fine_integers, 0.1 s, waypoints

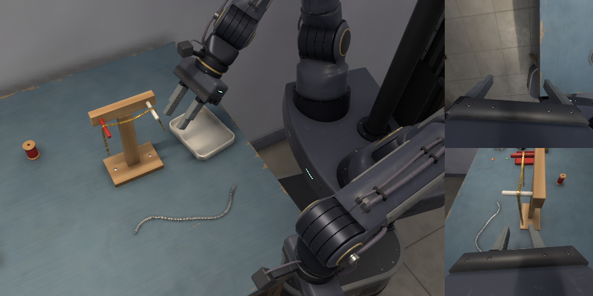R 500 -20 149, 63 25 -73, 36 -93 -1, 40. L 396 412 139, 0 0 -100, 0 -100 0, 110. Camera 634 637 905, -21 -58 -79, -95 30 4
50020,-2046,14919,-27548,-5073,-10815,3969,39557,41165,13945,31397,0,-38,11000

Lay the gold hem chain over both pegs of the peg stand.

48585,-2341,16554,-27582,-5089,-10760,5000,39527,41153,13948,31407,1,-16,11000
